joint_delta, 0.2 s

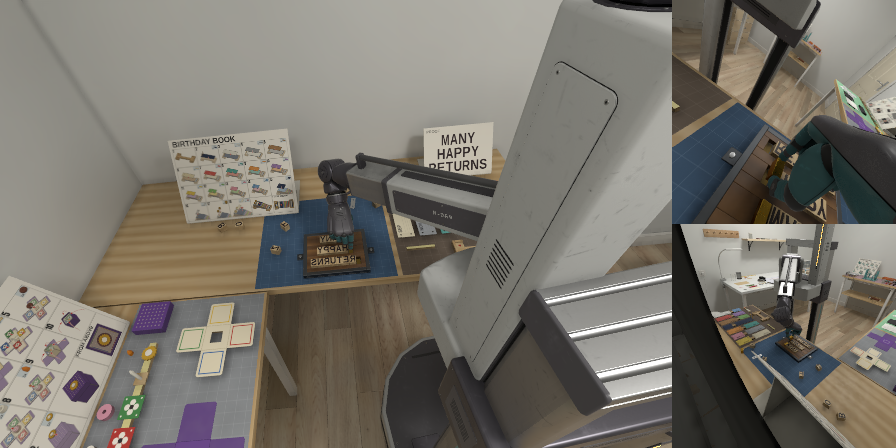R joints -36 76 113 23 -107 -134, 397 326 54, -2 -8 -100, -99 12 1, 6, tips 15 27 122, 16 64 123, 7 32 71, -8 28 65, -17 31 57. Torso joints 692. Base. Camera -271 419 848, 69 -6 -72, -17 -98 -8

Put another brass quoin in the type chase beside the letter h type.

R500495501501506502494t502519494i503482495m500500500r500500499l501499501 B500500500
